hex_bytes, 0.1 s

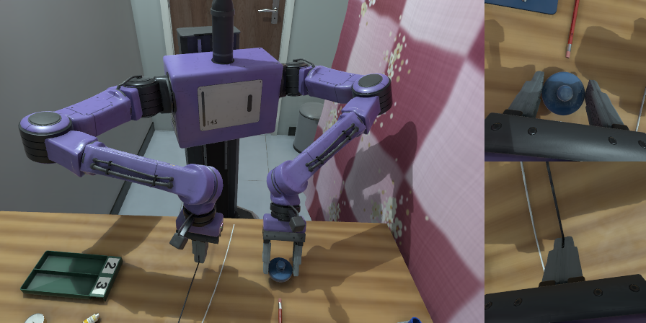R -76 619 405, -3 99 -13, -98 0 18, 2. L 114 629 381, -3 82 -57, -100 0 6, 59. Base. Camera 1472, 2 63 78, 100 -4 0

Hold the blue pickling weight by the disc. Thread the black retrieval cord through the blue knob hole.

8128157E77F781F734FFB8088057DE7767FD8C67A8800800800
